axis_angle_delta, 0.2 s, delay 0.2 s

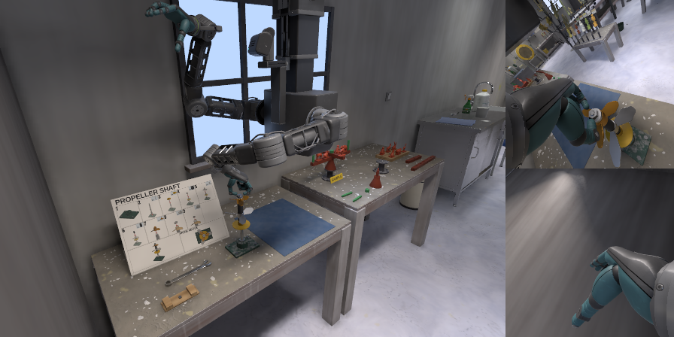R 566 4 936, 70 42 -58, 56 18 81, 96, tips 15 -12 123, 21 106 124, 4 106 125, -13 107 122. L 311 -26 276, 0 -1 -100, 84 -55 1, 13, tips 18 -27 106, 18 -67 108, 7 -44 72, -10 -40 64. Base. Camera 920 897 851, -55 -75 -37, -80 60 -3

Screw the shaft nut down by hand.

right position: 0.0 0.0 0.0
left position: 0.2 -0.1 0.0; rotation: 0.00 0.00 1.00 49.4; gripper: 1.3; thumb: 0.0 0.0 0.0; index: 0.0 0.0 0.0; middle: 0.0 0.0 0.2; ring: 0.0 0.0 0.1
base: 0.0 0.0 0.0
